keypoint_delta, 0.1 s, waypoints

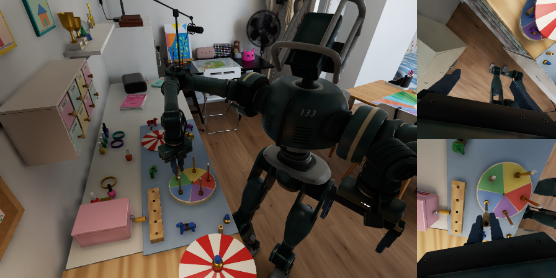R -118 583 630, 0 100 -1, 78 0 62, 16. L 325 476 312, 0 100 0, -70 0 71, 110. Base. Camera 744, 0 58 82, 100 1 0

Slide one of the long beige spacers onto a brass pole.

R500530500512501509488501491 L500500500 B500500500
